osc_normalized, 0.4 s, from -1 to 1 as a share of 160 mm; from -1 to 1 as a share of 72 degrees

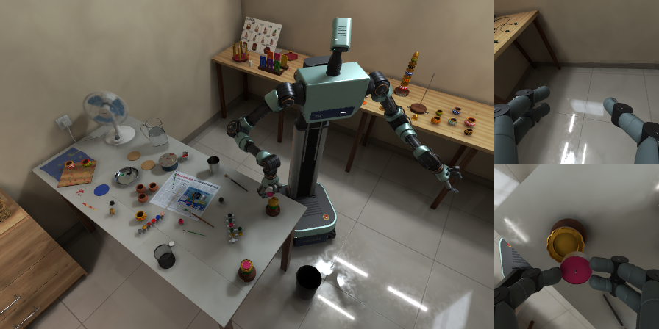R 342 -370 134, 2 -1 -100, 17 -99 1, 29, tips 0 -25 130, 12 22 131, -12 21 131. L 479 595 158, 32 75 -59, 81 -54 -25, 66, tips 0 43 145, 12 -41 147, -12 -41 146. Base. Camera 1282 -606 1377, -69 9 -72, 17 99 -3

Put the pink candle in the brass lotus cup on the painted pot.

[-0.108, 0.060, -0.026, 0.003, 0.006, 0.043, 0.77, 0.000, 0.000, 0.000, 0.000, 0.000, 0.000, 0.000, 0.000, 0.000, 0.000, 0.000, 0.000, 0.000, 0.000, 0.000, -0.05, 0.000, 0.000, 0.000, 0.000, 0.000, 0.000, 0.000, 0.000, 0.000, 0.000, 0.000, 0.000]
